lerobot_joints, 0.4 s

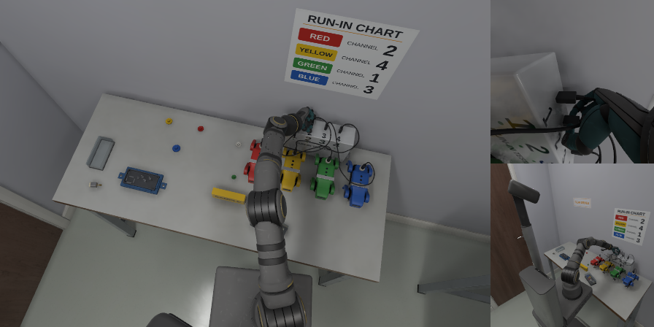R joints -17 60 -22 64 124 -37 -125, 683 -88 158, -1 -65 -76, 96 -22 18, 7, tips 11 26 90, 15 51 93, 6 38 52. Torso joints 591. Base. Camera 61 87 1245, 38 4 -92, 10 -100 0
{"j1.pos": -17.4, "j2.pos": 59.6, "j3.pos": -21.8, "j4.pos": 63.9, "j5.pos": 123.6, "j6.pos": -37.3, "j7.pos": -125.3, "grip.pos": 8, "thumb_x.pos": 10.5, "thumb_y.pos": 25.6, "thumb_z.pos": 90.2, "index_x.pos": 15.1, "index_y.pos": 50.9, "index_z.pos": 93.3, "middle_x.pos": 5.5, "middle_y.pos": 38.5, "middle_z.pos": 51.9, "t1.pos": 591.1, "forward.pos": 0.0, "left.pos": 0.0, "turn_left.pos": 0.0}

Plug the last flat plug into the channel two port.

{"j1.pos": -19.8, "j2.pos": 58.9, "j3.pos": -24.0, "j4.pos": 66.4, "j5.pos": 121.6, "j6.pos": -36.3, "j7.pos": -120.6, "grip.pos": 20, "thumb_x.pos": 11.5, "thumb_y.pos": 16.3, "thumb_z.pos": 91.1, "index_x.pos": 14.1, "index_y.pos": 62.1, "index_z.pos": 91.3, "middle_x.pos": 5.5, "middle_y.pos": 37.5, "middle_z.pos": 55.9, "t1.pos": 591.2, "forward.pos": 0.0, "left.pos": 0.0, "turn_left.pos": 0.0}
